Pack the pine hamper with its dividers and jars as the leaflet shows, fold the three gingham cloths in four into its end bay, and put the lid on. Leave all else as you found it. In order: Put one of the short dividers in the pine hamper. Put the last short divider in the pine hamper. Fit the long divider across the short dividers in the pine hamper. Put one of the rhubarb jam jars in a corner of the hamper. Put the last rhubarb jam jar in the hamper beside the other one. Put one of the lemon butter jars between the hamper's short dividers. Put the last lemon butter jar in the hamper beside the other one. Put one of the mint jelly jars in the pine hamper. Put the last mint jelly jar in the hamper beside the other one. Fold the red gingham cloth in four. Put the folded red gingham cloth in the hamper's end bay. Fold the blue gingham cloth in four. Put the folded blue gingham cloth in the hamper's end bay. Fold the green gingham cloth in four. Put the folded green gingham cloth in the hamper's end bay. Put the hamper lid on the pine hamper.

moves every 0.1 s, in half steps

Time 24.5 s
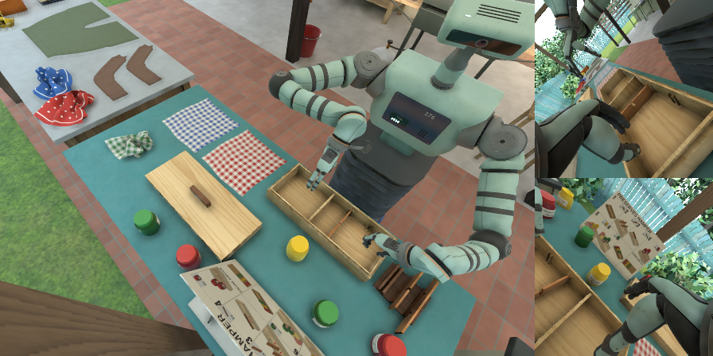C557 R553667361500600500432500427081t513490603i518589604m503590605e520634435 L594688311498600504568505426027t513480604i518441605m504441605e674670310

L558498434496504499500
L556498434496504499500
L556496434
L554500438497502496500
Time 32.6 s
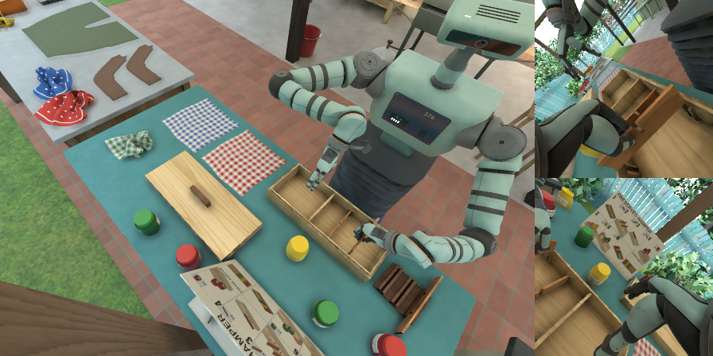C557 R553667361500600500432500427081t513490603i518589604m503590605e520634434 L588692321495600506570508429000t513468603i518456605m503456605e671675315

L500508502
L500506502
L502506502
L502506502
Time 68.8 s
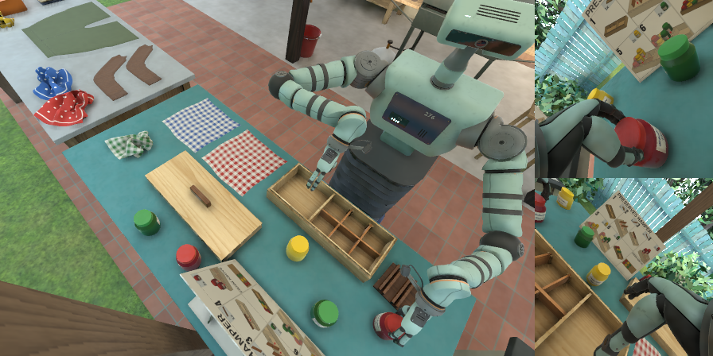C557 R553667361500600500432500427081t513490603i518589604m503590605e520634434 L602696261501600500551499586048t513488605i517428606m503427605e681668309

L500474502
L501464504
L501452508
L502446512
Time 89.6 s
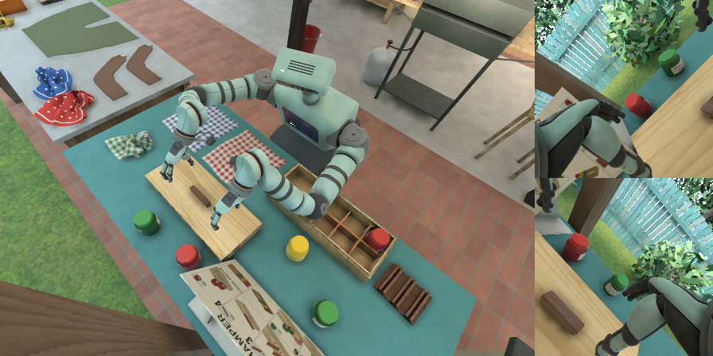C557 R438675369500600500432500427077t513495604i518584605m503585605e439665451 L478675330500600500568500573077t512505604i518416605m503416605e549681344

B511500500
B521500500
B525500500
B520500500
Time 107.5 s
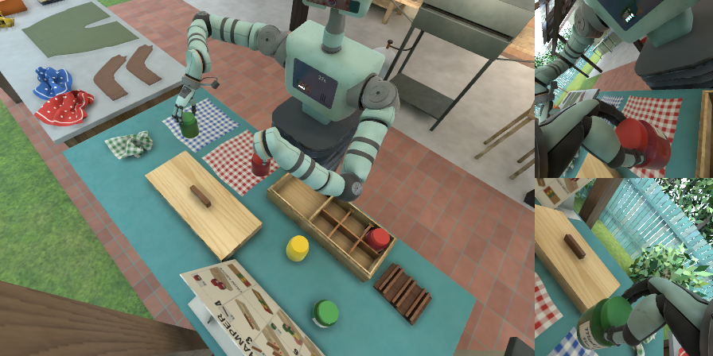C557 R434670427497600496440495421048t513510605i517570605m503571605e442631522 L505670384501600500526500403048t513491605i517431605m503430606e571660350

hold
hold
L502494500
L502494498
hold
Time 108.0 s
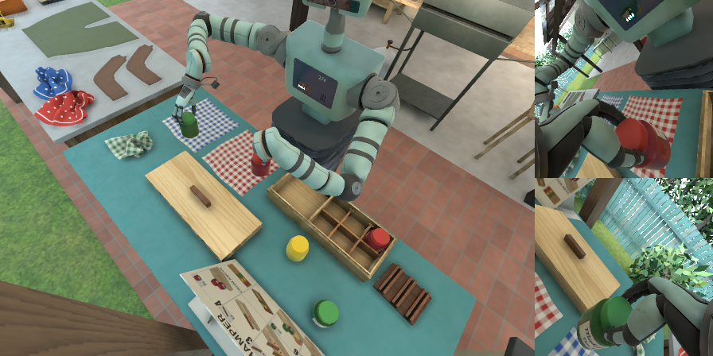C557 R434670427497600496440495421048t513510605i517570605m503571605e442631522 L504670384501600500526500403048t513491605i517431605m503430606e571660350

hold
hold
B500502500
B500509500
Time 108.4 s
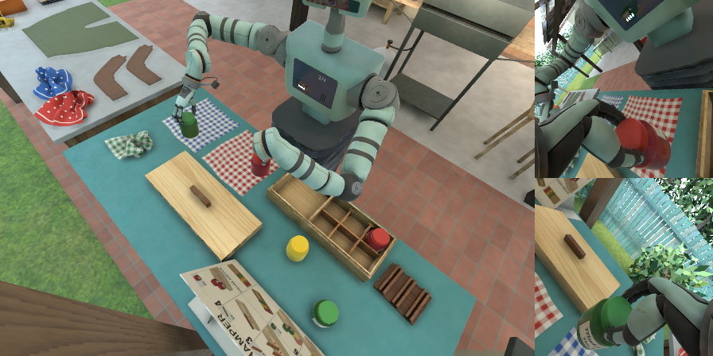C557 R434670427497600496440495421048t513510605i517570605m503571605e443631522 L504670384501600500526500403048t513491605i517431605m503430606e571660350

B500518500
L509496495500500502500 B499527500
B499535500
B499543500
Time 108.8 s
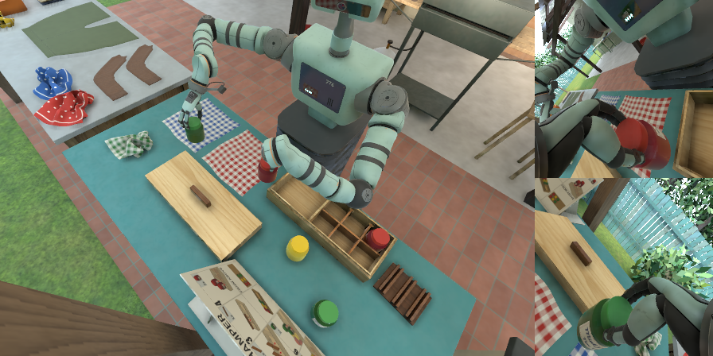C557 R442670420497600496440495420048t513510605i517570605m503571605e451631514 L513670377500600500526500403048t513491605i517431605m503430606e580660342

B498550500
L504494501 B498556500
B498560500
B498564500
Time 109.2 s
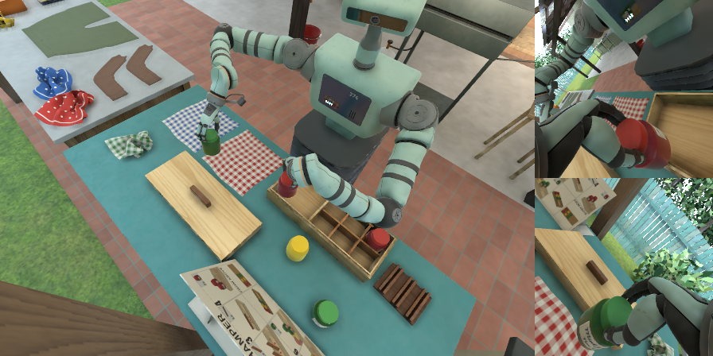C557 R461670404497600496440495421048t513510605i517570605m503571605e469631499 L531670361500600500526500403048t513491605i517431605m503430606e598660326

B498568500
B498569500
B498569500
B498568500
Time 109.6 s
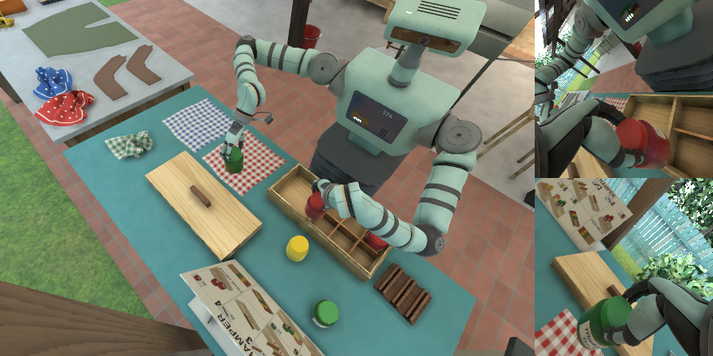C557 R484670384497600496440495421048t513510605i517570605m503571605e492631479 L554670341500600500526500403048t513491605i517431605m503430606e620660307

B498566500
B498563500
B499558500
B499553500
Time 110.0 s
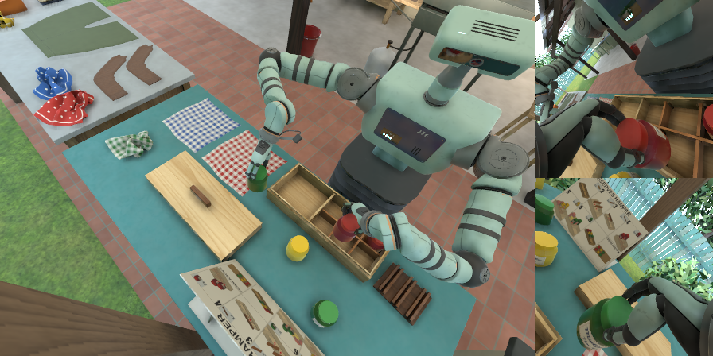C557 R505670366497600496439495421048t513510605i517570605m503571605e513631461 L575670323500600500526500403048t513491605i517431605m503430606e641660289

B498547500
B498539500
B499531500
B500523500
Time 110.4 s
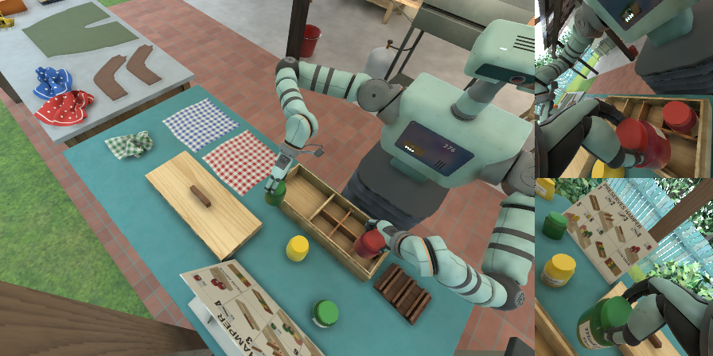C557 R519670354497600496440495421048t513510605i517570605m503571605e526631450 L589670311500600501526501403048t513491605i517431605m503430606e655660277

B500514500
hold
hold
Lt503460487
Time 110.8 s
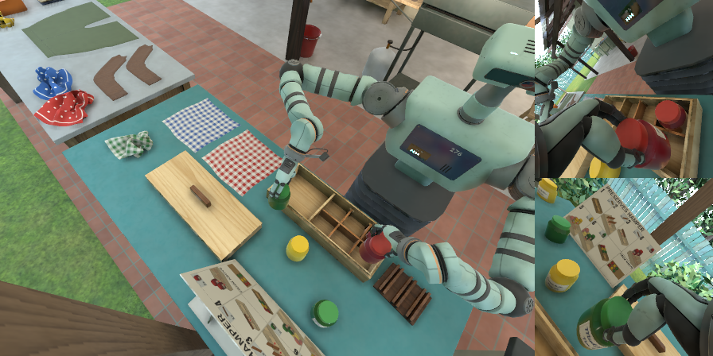C557 R521670352497600496439495421048t513510605i517570605m503571605e529631447 L591670309500600500526500403048t513491605i517431605m503430606e657660275

hold
hold
hold
hold
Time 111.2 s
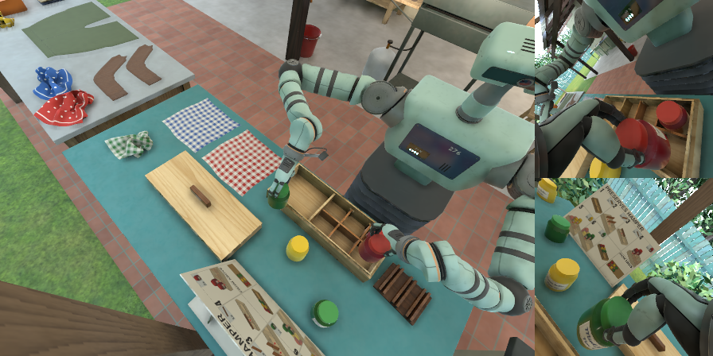C557 R520670352497600496440495421048t513510605i517570605m503571605e529631447 L591670309500600500526500403048t512491605i517431605m503430606e657660275

hold
hold
L506498501
L510504501
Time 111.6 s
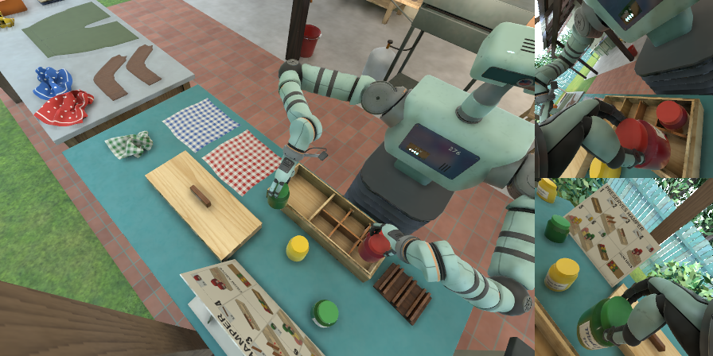C557 R520670352497600496439495421048t513510605i517570605m503571605e529631447 L591670309500600500526500403048t512491605i517431605m503430606e657660275

L512510500
L512516500
L510518501
L506518499
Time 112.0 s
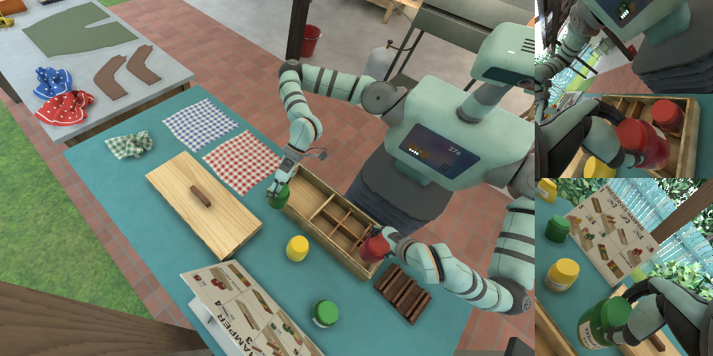C557 R520670352497600496440495421048t513510605i517570605m503571605e529631447 L593674309500600500526500403048t512491605i517431605m503430606e660663275

L504512499
L504508501
hold
hold
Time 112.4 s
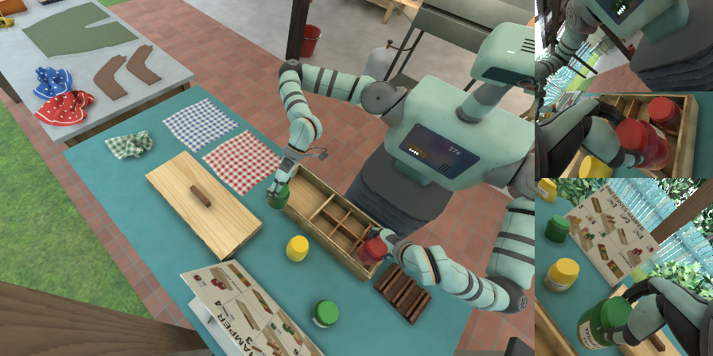C557 R520670352497600496439495421048t513510605i517570605m503571605e529631447 L593677309500600500526500403048t512491605i517431605m503430606e661665276

hold
Ri500473494m499485497 L502496500
L502500500
L504502499
L504502499
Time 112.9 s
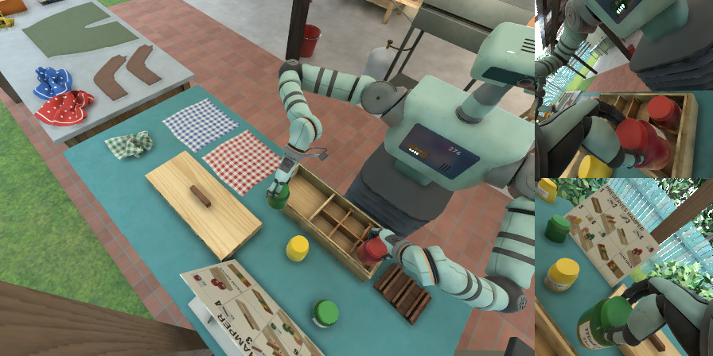C557 R520670352497600496439495421048t513510605i518570605m502571605e529631447 L593678309500600500526500403048t512491605i517431605m503430606e661666276

L504504499
L504506501
L504506501
L504506499
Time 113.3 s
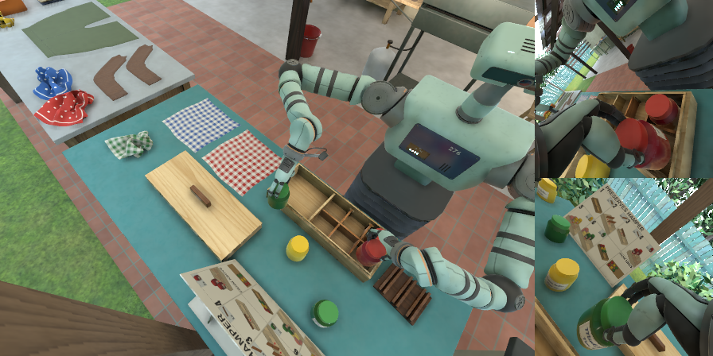C557 R520670352497600496440495421048t513510605i518570605m502571605e529631447 L593680309500600500526500403048t512491605i517431605m503430606e661667277

L504506499
L502504500
L502504500
L504506501
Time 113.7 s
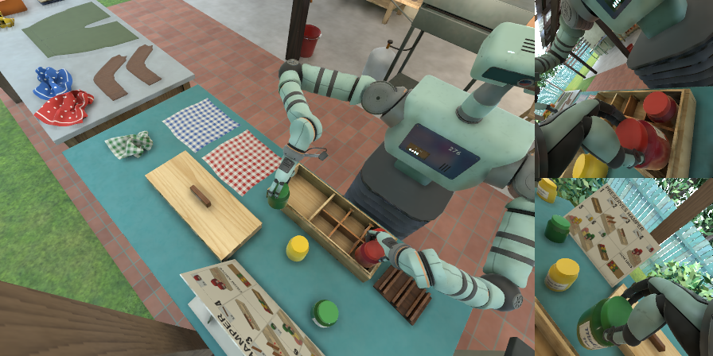C557 R520670352497600496439495421048t513510605i518570605m502571605e529631447 L593683309500600500526500403048t512491605i517431605m503430606e662668278

L504506501e499514510
L504506501e499512510
L502506502
L502504500
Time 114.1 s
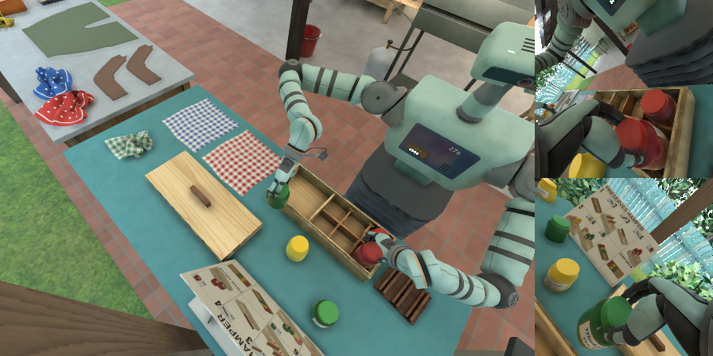C557 R520670352497600496439495421048t513510605i518570605m502571605e529631447 L593685309500600500526500403048t512491605i517431605m503430606e662671280

L504504499
L504506501
L504506501
L504504499
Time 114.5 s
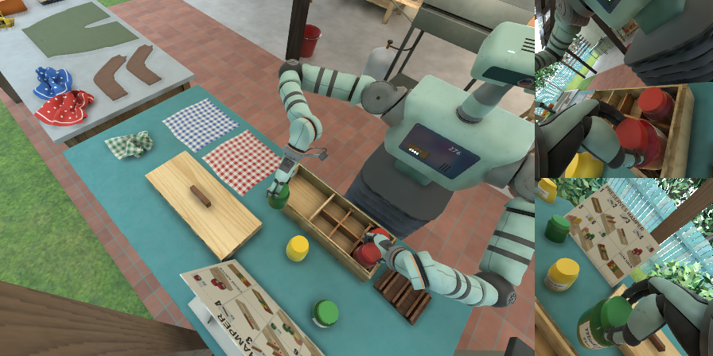C557 R520670352497600496439495421048t513510605i518570605m502571605e529631447 L593688309500600500526500403048t512491605i517431605m503430606e663672280

L502504500
Rm502485498 L502506502
L504506501
L504506501
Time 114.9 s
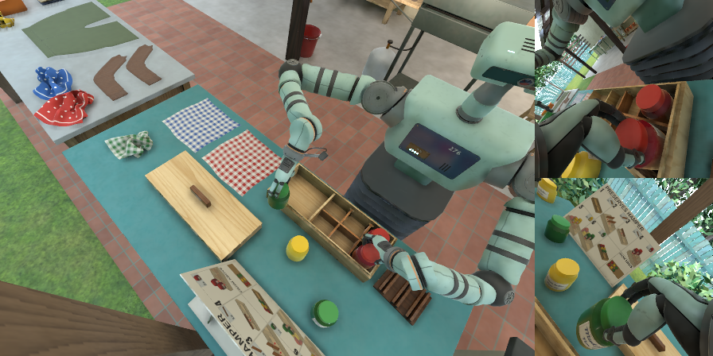C557 R520670352497600496439495421048t513510605i519570605m503571606e529631447 L593690309500600500526500403048t512491605i517431605m503430606e663673281

L504506499
L502506500
L502504502
L504504501
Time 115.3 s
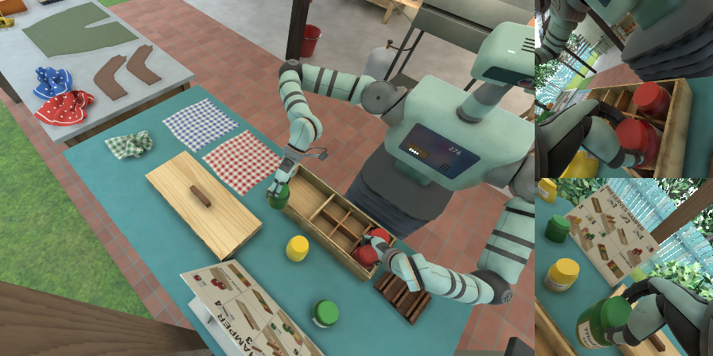C557 R520670352497600496439495421048t512510605i519570605m503571606e529631447 L593692309500600500526500403048t512491605i517431605m503430606e663675282

L504506499
L504506499
L504504501
L502502502
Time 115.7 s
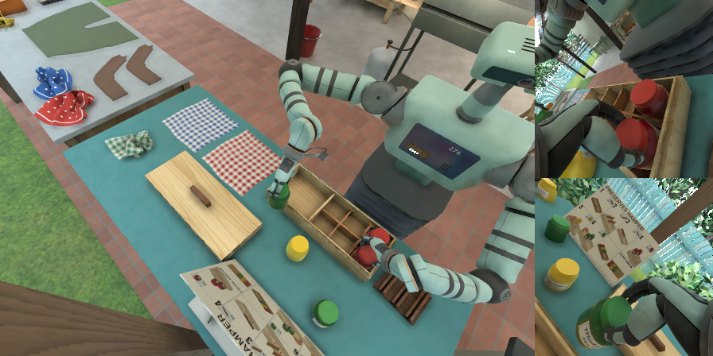C557 R520670352497600496439495421048t512510605i519570605m503571606e529631447 L593694309500600500526500403048t512491605i517431605m503430606e664676283

L502502500
L502494500
hold
hold
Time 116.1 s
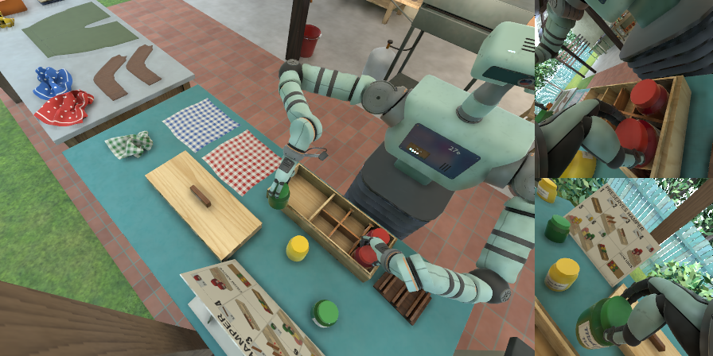C557 R520670352497600496439495421048t512510605i519570605m503571606e529631447 L593694309500600500526500403048t512491605i517431605m503430606e664676283

hold
hold
Rt505539487m501484497
L504498499t500479497i500514499m501508499
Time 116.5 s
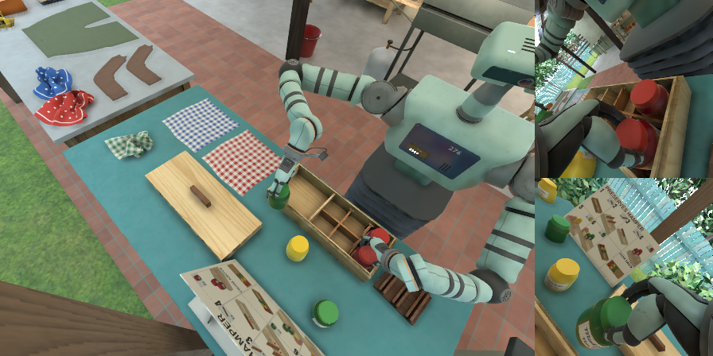C557 R520670352497600496439495421048t513510605i519570605m503571606e529631447 L593694309500600500526500403048t512491605i517431605m503430606e664676283

Lt501500500i500501500m500501500
Lt500501500i500499500m500499500
Lt500501500i499499500m500499500
Lt500501500i499498500m500498500
Lt500502500i500498500m500497500
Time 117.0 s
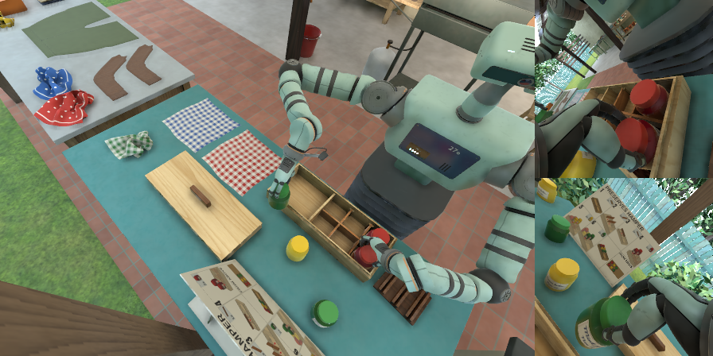C557 R520670352497600496439495421048t514510605i519570605m504571606e529631447 L593694309500600500526500403053t512494605i518428606m503428606e664676283

Lt500508499i500492499m500492499
Li500490500m500491500
Lt500505500i500494500m500495500
Lt500501500i500499500m501500500
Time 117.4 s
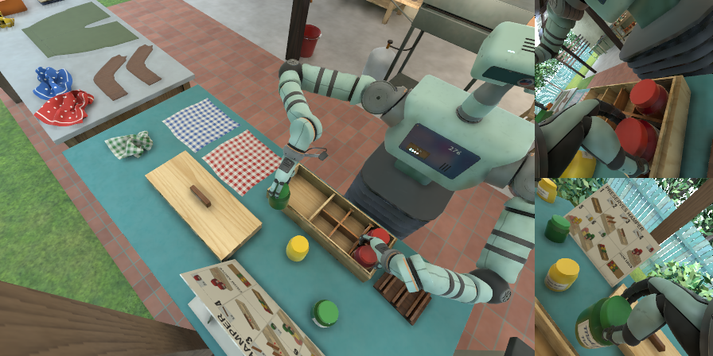C557 R520670352497600496439495421048t514510605i519570605m504571606e529631447 L593694309500600500526500403069t512501604i517420605m504420606e664676283

Li500504500m500503500
hold
Lt500499500
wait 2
L502492500
L502486500
L502476502
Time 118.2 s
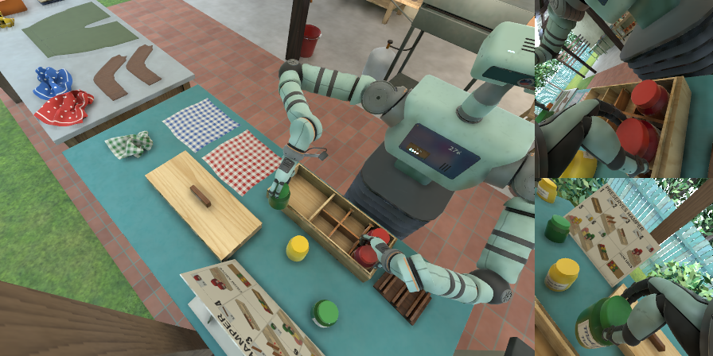C557 R520670352497600496439495421048t514510605i519570605m504571606e529631447 L593693309500600500526500403066t512500604i517422605m503422606e664675282

L502468500
L503460492
L502456482t500502501i500498500m500498500
L500458468500498500500t500506501i500494500m500494500
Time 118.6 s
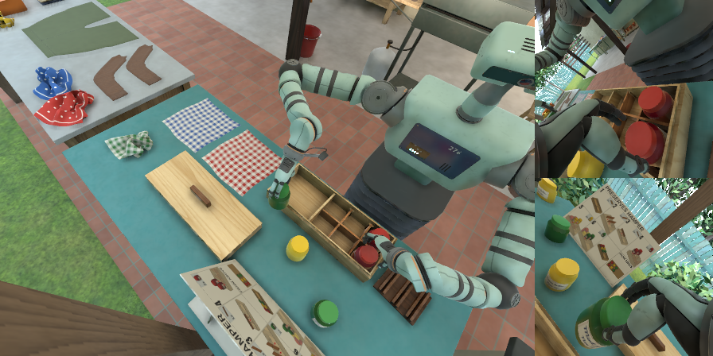C557 R520670352497600496439495421048t514510605i519570605m504571606e529631447 L593686307500600500526500403066t512500604i517422605m503421606e663669278

L500462456500494500500
L501470449500488502500
L499478446500480502500e509490491
L499488446500474500500e512500496
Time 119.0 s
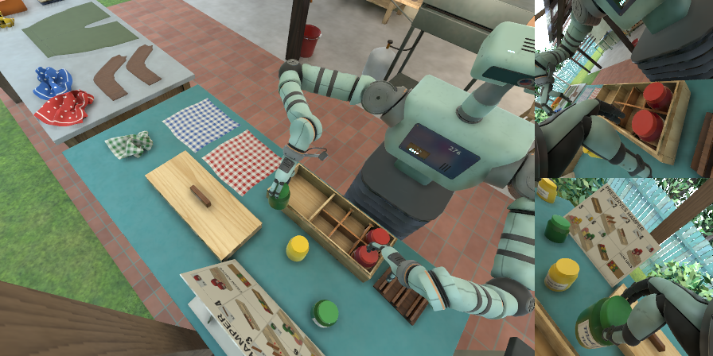C557 R520670352497600496440495421048t514510605i519570605m504571606e529631447 L592679296500600501535501406077t512506605i518416605m503416606e664664275

L501496447498468500500
L499500448498466502500
L499500450500466502500
L499500450500464502500
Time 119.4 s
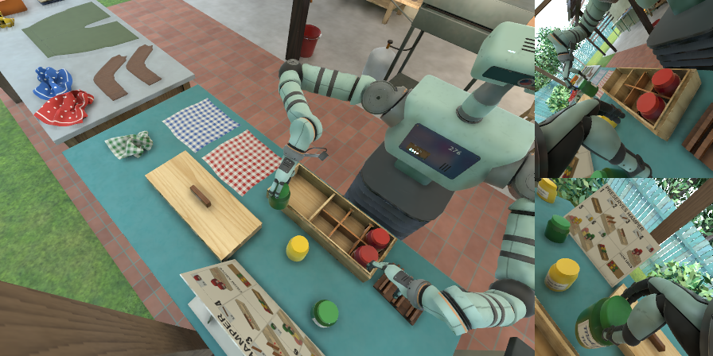C557 R520670352497600496440495421048t514510605i519570605m504571606e529631447 L591679286499600500554501416077t512506605i518416605m503416606e668665274

L499500450498464502500
L499500450498466502500
L499500450498466502500
Rt502539487i498472494m501485496 L499500450500466502500e505508503
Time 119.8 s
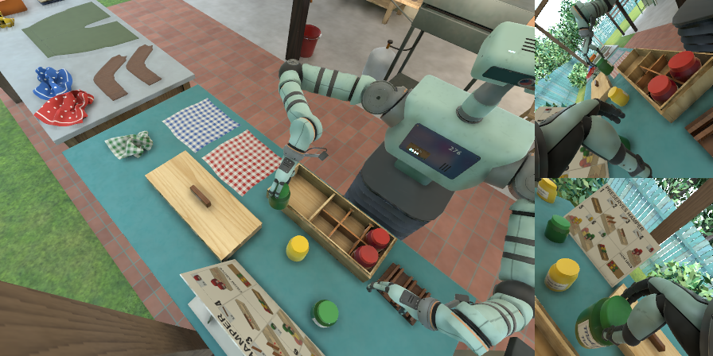C557 R520670352497600496439495421048t514510605i519570605m504571606e529631447 L590680273498600500577502436077t512506605i518416605m503416606e671666273

L499500450500464502500
L499500450498464502500
L499500450498466502500
L499500450498466502500
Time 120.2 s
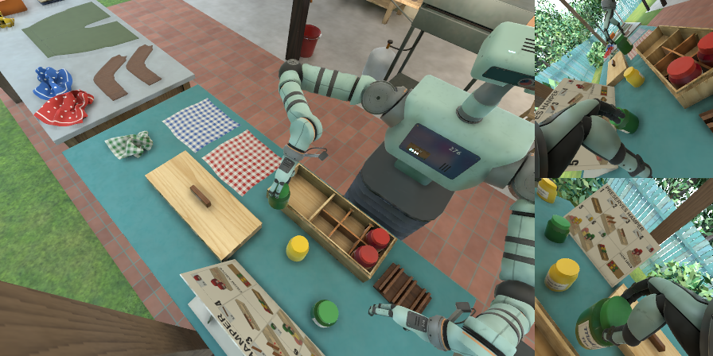C557 R520670352497600496440495421048t514509605i518570606m504571606e529631447 L589681261497600500591503458077t512506605i518416605m503416606e673667274

L497500450498464502500
L497500450500464502500
L499500452500466502500
L499498450498466502500
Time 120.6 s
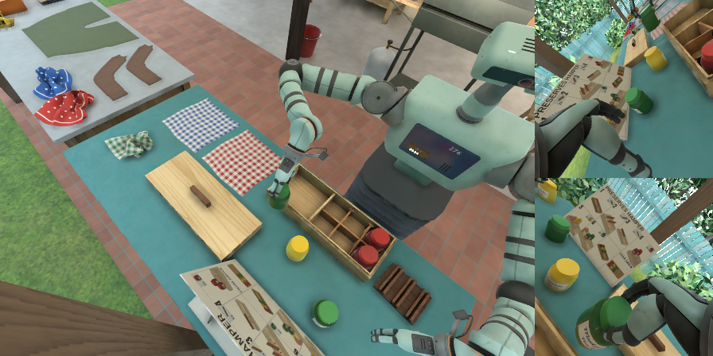C557 R520670352497600496439495421048t514509605i518570606m504571606e529631447 L589682251496600499598504481077t512506605i518416605m503416606e674666273

L499498450498464502500
L499500450498464502500e488500504
L497500450498466502500
L497500452498466500500
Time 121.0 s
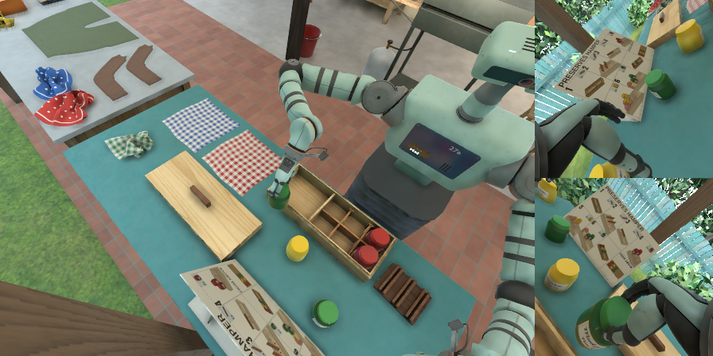C557 R520670352497600496439495421048t514509605i518570606m504571606e529631447 L588682240495600498600505507077t512506605i518416605m503416606e672666273

L497500452500464500500
L497498450498464502500
L497498452498466502500
L497498452498466502500
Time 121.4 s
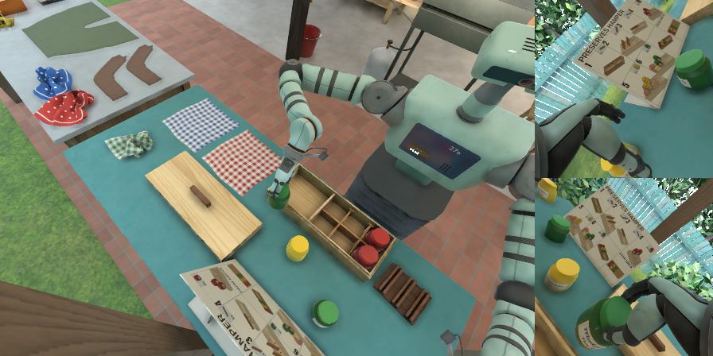C557 R520670352497600496439495421048t514509605i518570606m504571606e529631447 L587683228496600497594505533077t512506605i517416605m503416606e669664273

L497498450498464502500
L497500450498464502500
L497500452498466502500
L498502454498468500500
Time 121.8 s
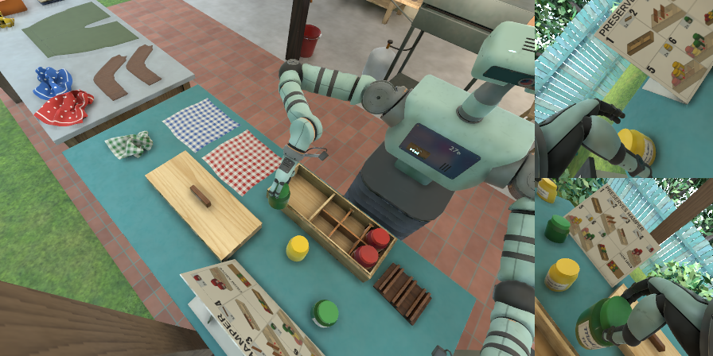C557 R520670352497600496439495421048t514509605i518570606m504571606e529631447 L586684215495600496580506560077t512506605i517416605m503416606e665660272

L498502456498470500500
L499506460498478502500
L499510464498486500500
L498514472500492500500
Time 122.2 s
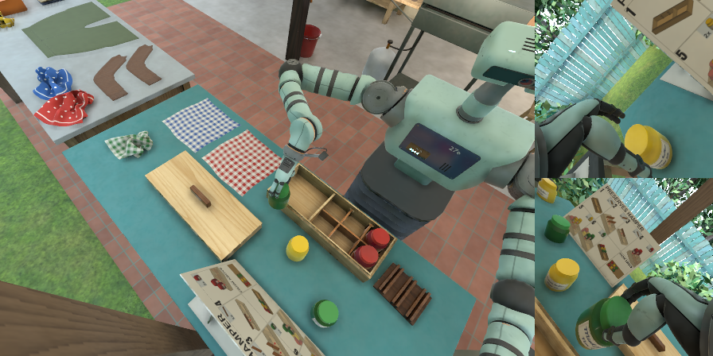C557 R520670352497600496439495421048t514509605i518570606m504571606e529631447 L585686206496600495569506573077t512506605i518416605m503416606e659655272

L497514480
L500508486
L503504492
hold
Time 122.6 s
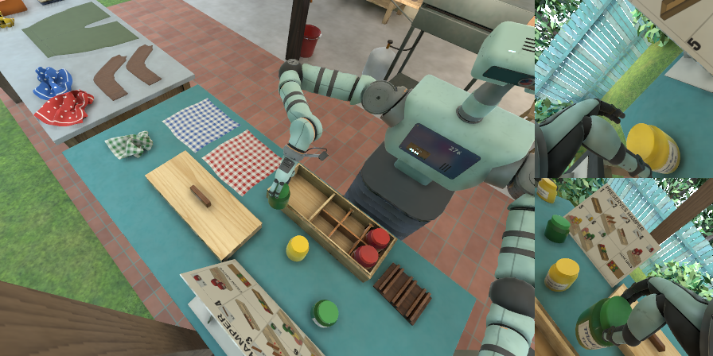C557 R520670352497600496439495421048t514509605i518570606m504571606e529631447 L585689202496600495568506573077t512506605i518416605m503416606e656652272

hold
hold
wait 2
L502500502
L501506504
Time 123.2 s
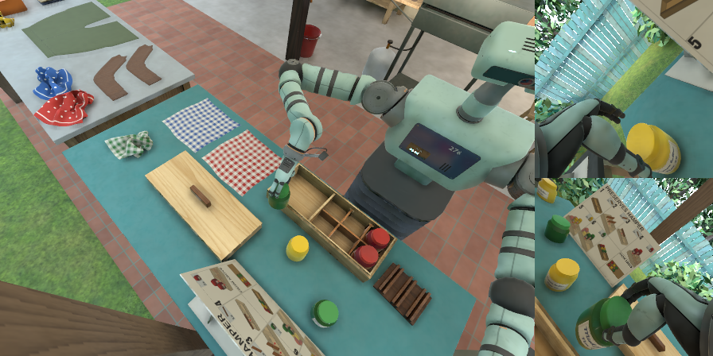C557 R520670352497600496439495421048t514509605i518570606m504571606e529631447 L585689202496600495568506573077t512506605i518416605m503416606e655652272

L499512504
L499516504498502502500
L501518504
L503518504500500500500
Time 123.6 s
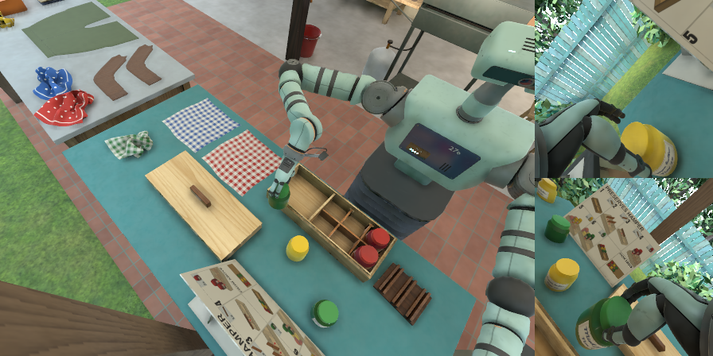C557 R520670352497600496439495421048t514509605i518570606m504571606e529631447 L584694202495600494568507573077t512506605i518416605m503416606e655653273

L503514504
L505508503
L504502501
hold
